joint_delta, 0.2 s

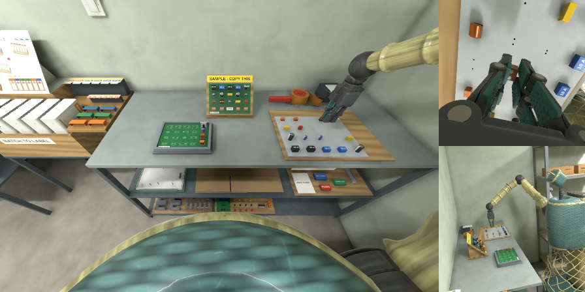R joints 157 43 -5 103 -48 -54 102, 653 -560 99, 0 -1 -100, -100 8 0, 13. Torso joints 509. Base. Camera 128 -7 554, 65 -5 -76, -7 -100 0

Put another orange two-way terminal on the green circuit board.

R502474518534510511536487 B500500500
